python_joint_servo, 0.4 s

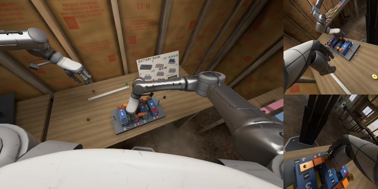R joints 66 21 -82 106 99 -68 -69, 381 83 142, 2 1 -100, -93 37 -1, 29, tips 15 28 134, 25 73 136, 7 73 136, -11 43 71. L joints 79 97 -89 113 137 -57 -75, 485 401 333, 0 -1 -100, -3 100 -1, 28, tips 15 -29 134, 26 -73 136, 7 -72 135, -11 -43 71. Torso joints 924. Base. Head 5 55. Camera 128 10 761, 57 5 -82, 9 -100 0
right.servo_j([1.150, 0.375, -1.432, 1.857, 1.726, -1.189, -1.200])
right.gripper.move(0.029)
right.move_thumb(0.015, 0.028, 0.134)
right.move_index(0.025, 0.073, 0.136)
right.move_middle(0.007, 0.073, 0.136)
right.move_ring(-0.011, 0.043, 0.071)
left.servo_j([1.387, 1.690, -1.560, 1.978, 2.391, -0.992, -1.301])
left.gripper.move(0.028)
left.move_thumb(0.015, -0.029, 0.134)
left.move_index(0.026, -0.073, 0.136)
left.move_middle(0.007, -0.072, 0.135)
left.move_ring(-0.011, -0.043, 0.071)
torso.move(0.924)
base.move(0.000, 0.000, 0.000)
head.move(0.093, 0.961)

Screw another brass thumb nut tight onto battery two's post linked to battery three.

right.servo_j([1.279, 0.154, -1.504, 1.671, 1.837, -1.605, -1.898])
right.gripper.move(0.028)
right.move_thumb(0.014, 0.028, 0.134)
right.move_ring(-0.011, 0.044, 0.071)
left.servo_j([1.388, 1.690, -1.560, 1.980, 2.391, -0.991, -1.299])
left.move_middle(0.007, -0.073, 0.135)
left.move_ring(-0.011, -0.044, 0.071)
head.move(0.095, 0.961)
